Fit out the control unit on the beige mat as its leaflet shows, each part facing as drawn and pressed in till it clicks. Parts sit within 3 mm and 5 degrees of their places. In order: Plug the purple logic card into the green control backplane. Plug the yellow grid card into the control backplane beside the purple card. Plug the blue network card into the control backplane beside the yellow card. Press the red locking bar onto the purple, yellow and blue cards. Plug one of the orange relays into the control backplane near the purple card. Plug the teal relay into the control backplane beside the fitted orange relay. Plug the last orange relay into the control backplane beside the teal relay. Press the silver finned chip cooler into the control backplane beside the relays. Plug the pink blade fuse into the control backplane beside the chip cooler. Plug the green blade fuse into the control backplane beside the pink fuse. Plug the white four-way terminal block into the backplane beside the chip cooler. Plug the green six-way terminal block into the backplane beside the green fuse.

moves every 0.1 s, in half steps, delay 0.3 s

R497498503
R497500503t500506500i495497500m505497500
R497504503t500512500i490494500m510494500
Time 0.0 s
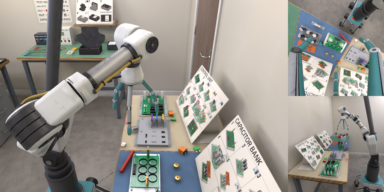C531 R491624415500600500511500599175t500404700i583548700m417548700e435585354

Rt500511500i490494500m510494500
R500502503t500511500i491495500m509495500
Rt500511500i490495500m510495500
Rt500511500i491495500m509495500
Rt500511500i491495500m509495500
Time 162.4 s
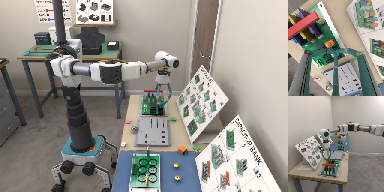C531 R527690539499600498549499413017t500484698i511507698m486507699e462609480

R498530501t499533485i462477478m544470472e500510500
R497534500t499533486m544470472e503518500
R497538500i460476476m543474475e502522499
hold
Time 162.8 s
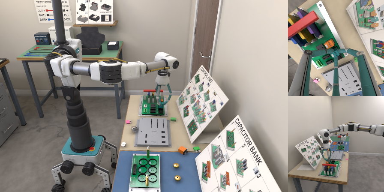C531 R527691539500600498549499413016t500485697i511507698m487508698e463608480

hold
R497528500498498501500
hold
hold
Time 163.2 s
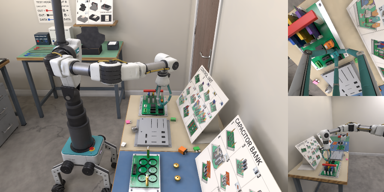C531 R527692539500600498549499413015t500485697i509506696m487509698e463609480

hold
R494518499t500525490i470482485m535478482
R494508499t500516495i481488492m523485490
R494502499t500506499i493496498m508495498
R494498499t500500499i499500500m500500501
R494498499t500500499i500501500m499500500
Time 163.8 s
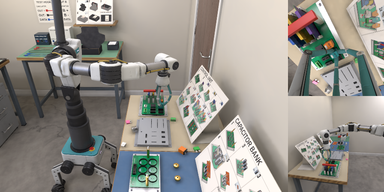C531 R527692539500600498549498413015t500485697i509506696m487509698e463609480

Rt500499500i501500500m499500500
R496498501t500499500i501500499m499501499
hold
hold
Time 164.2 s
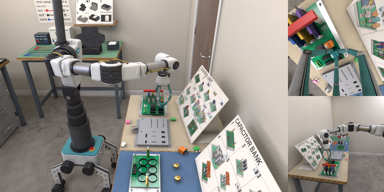C531 R527692539500600498549498413019t500482697i510507697m486510699e463609480

Ri499500500
R497484503t500501500
R497462503
R498446488496508495500i498500500
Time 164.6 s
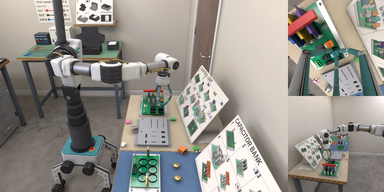C531 R527692539499600498549498413022t500481697i512507696m485511698e463609480

R500450469489522486500
R504466438484532480500t500493501i508505501m493503501
R508480408483534475500t500492502i512506502m492503501
R513490389486532476500t500493502i511505502m493502501
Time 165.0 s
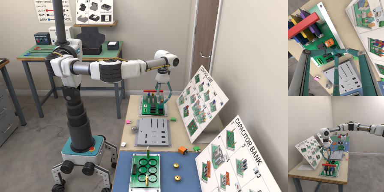C531 R527685537502600496545495411021t500482697i511507696m485511698e461605478

R516496377487528477500t500497501
R516502374488526479500i503501501
R517504375489522480500t500499500e454498447
R516506377491522482500
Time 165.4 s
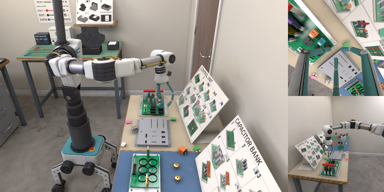C531 R530683521513598486528483405040t500473699i522513699m477514699e456602472

R516508377491520482500
R517510375492522481500m499500500
R517512375492520481500
R519514377492522478500
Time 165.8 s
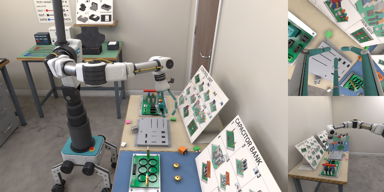C531 R534684496522595477511475404043t500472699i524514699m476514700e446602460

R519516377492522478500
R518522380493524475500e460516466
R520526381493526472500
R518530398493526469500
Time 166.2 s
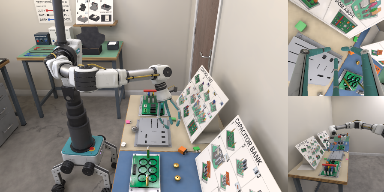C531 R537686477529591471497471404043t500472699i524514699m475514700e440603455

R515530423495524468500
R508526452494520474500
R504512479
hold
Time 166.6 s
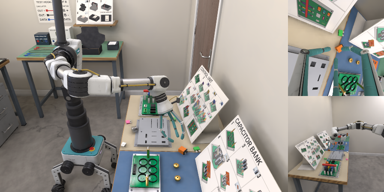C531 R541691456538585463478469407043t500472699i524514699m475514700e434606449

R498498501
hold
hold
hold
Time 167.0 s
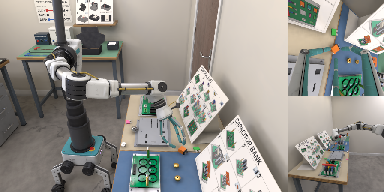C531 R542693451543580458469470410043t500472699i524514699m475514700e432609448

hold
R506504501
R512512498499498498500
R515518496
R515520493
R512518490
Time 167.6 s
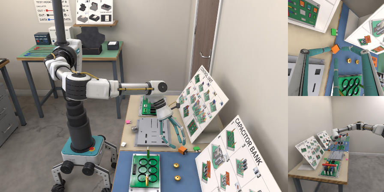C531 R543695451543580458469470410043t500472699i524514699m475514700e433609448

R511518491
R508514494
Rt500502500i498499500m503499500
R500502500t500504500i496498500m505498500
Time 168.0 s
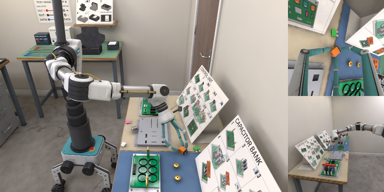C531 R546698450544580458469470410043t500472699i524514699m475514700e434611449

Rt500504500m505498500
Rt500504500i496498500m504497500
Rt500504500i496498500m504497500
Rt500504500i496498500m504497500
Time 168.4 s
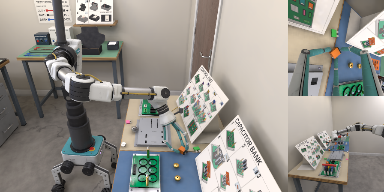C531 R547700449544580458469470410036t500475699i521512699m479512700e435612450

Rt500499500i496498500m500500499
Ri496498500
Ri496498500
Ri496498500
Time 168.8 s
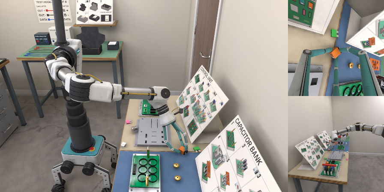C531 R547700449544580458469470410029t500478700i517510699m482511700e435612450

Rt500502499i498498499m502498499
Rt500507498i492495497m508495498
hold
Rt500506499i492496497m508495498
Rt500507498i492495497m509493497
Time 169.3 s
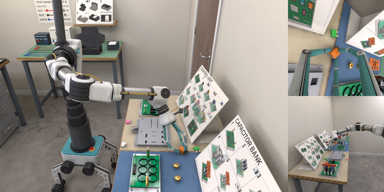C531 R547700449544580458469470410028t500477699i513508699m481511699e435612450

Rt500508498i491495497m510492496
Rt500509498i491495497m511491496
Rt500510497i490494496m512490495
Rt500510497i489494496m514489494
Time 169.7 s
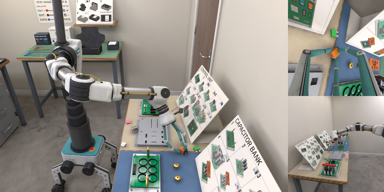C531 R547699449544579458469470410023t500479698i511507698m483511699e435612450

R498486501t500511497i488493496m515487494
R498462501t500512496i488493496m516486493
R497448503511504501500t500514496i488493496m517485493
R494450505530512502500t500510497i498499500m512488495
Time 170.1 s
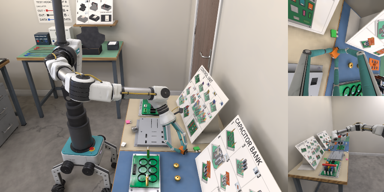C531 R547699449544579458469470410022t500480698i510506697m484512699e435612450

R489464512548518505500m512487495
R482474519559522509500m511486495
R474478529564526512500
R467480539565528514500
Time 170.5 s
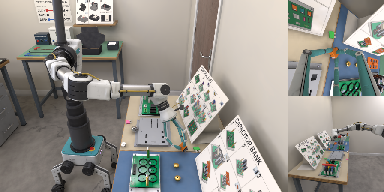C531 R546693449542583464466478409019t500480698i506504697m484511699e433610448

R462484549565528517500
R456490554562528519500i498500499m511485494e492520493
R454494558562530522500
R454496558560530526500i499500500m511484494
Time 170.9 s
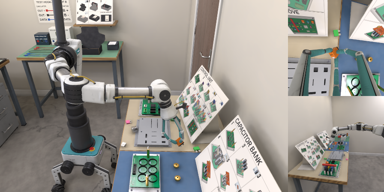C531 R541691456532594492452509413019t500479698i506504697m483511699e430613446

R456502556559530529500
R457506552558528530500i500501501m512485494
R464510545558528533500
R469512535556526534500
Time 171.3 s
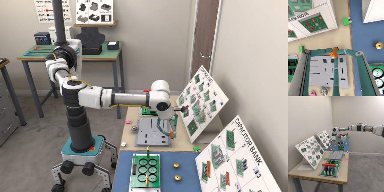C531 R533690468520595522435530430019t500479698i506504697m483510699e429617445

R479514525550524534500
R487514516542518530500
R492510509530512522500
R495504507516506513500
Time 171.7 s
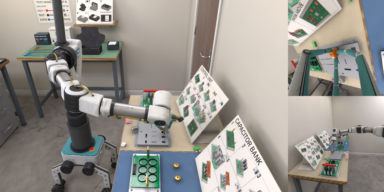C531 R527691476510587548421536451020t500479698i507505697m483510699e430622446

hold
Rt499511497i501500501m513485494
hold
hold
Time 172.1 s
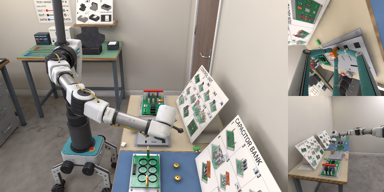C531 R525693479503576565412532466020t500479698i507505697m483510699e435628450

hold
hold
hold
hold
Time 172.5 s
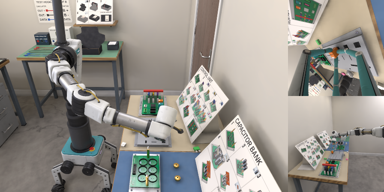C531 R525693479503576564412532466020t500479698i507505698m483510699e435628450

R497498505
R495500507497500500500
R495502507
R497502505
hold
R500500503
R500502503
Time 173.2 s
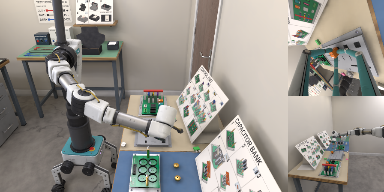C531 R525694479503577564412532465020t500479698i507505698m483510699e434628449

R497504503
hold
hold
hold
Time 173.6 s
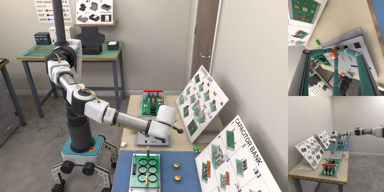C531 R525694479503577564412532465020t500479698i507505698m483510699e435628450

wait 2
R497498503t500506498m507492497
R497500503t500501500m500500501
Rt500499500i501501500m499500500
Rt500498500i502501500m499500500
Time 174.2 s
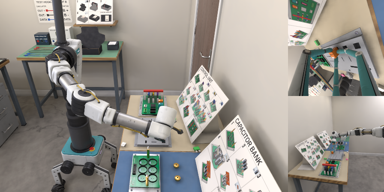C531 R525695479503577564412532465020t500479698i507505698m483510699e434629450

R498498504t500498500i503501500m498500499
Rt500498500i503502500
Rt500493501i511506501m493503500
Ri514508501
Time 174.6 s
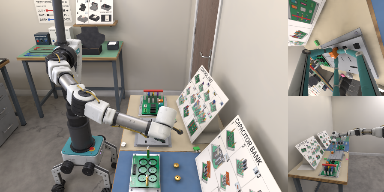C531 R525695479503577564412532465024t500477699i508506698m482512699e434629450

R497488503t500497501m496502501
R497468503i508504501
R497450503493498498500t500501500i507504501
R498442507481490492500i503501501
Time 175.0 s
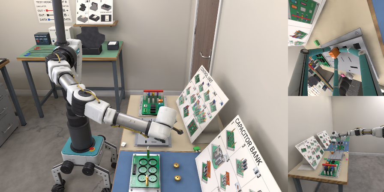C531 R525695479503577564412532465041t500470700i519511698m475515699e435629450

R497448513467480488500t500505500i496498500m504497500
R497456518456470484500t500504499i496497499m504497499
R496464521449466485500t500501500i499499500m501499500e509440505
R496470524446462484500t500502500i498499500m502499500e512440508
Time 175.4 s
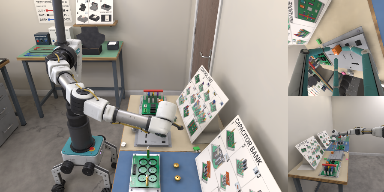C531 R525689479503579561413532463047t500471700i526515700m475515700e434625449

R496478524446462487500t500503499i497498499m503498499
R498488523447460492500t500501500i499500500m501500500
R498496520449462495500
R498500517456468497500
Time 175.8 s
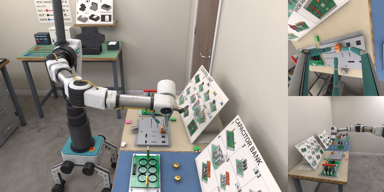C531 R525684481501593537425525439039t500474699i523513699m478513699e434615449

R497502513468476498500
R497502505482486499500
hold
R497498503
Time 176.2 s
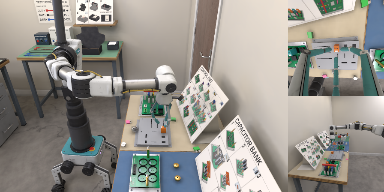C531 R525684482500600505443505418037t500475699i522513699m479512699e439607453

hold
hold
hold
hold
